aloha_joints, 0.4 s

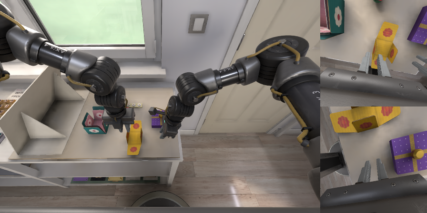R joints 94 12 -112 113 -52 -7 97, 423 -10 50, 0 29 -96, 100 1 0, 18. L joints 108 19 -121 124 -60 1 11, 422 156 96, 0 0 -100, 2 -100 0, 21. Torso joints 693. Base. Head 0 50. Camera 127 0 604, 64 0 -77, 0 -100 0
[1.888, 0.340, -2.112, 2.162, -1.048, 0.020, 0.196, 0.19, 1.636, 0.206, -1.962, 1.972, -0.900, -0.128, 1.694, 0.16, 0.693, 0.000, 0.000, 0.000, 0.002, 0.874]

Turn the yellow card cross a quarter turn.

[1.826, 0.329, -2.132, 2.133, -1.038, -0.037, 0.170, 0.27, 1.636, 0.205, -1.962, 1.972, -0.900, -0.128, 1.695, 0.16, 0.693, 0.000, 0.000, 0.000, 0.000, 0.874]
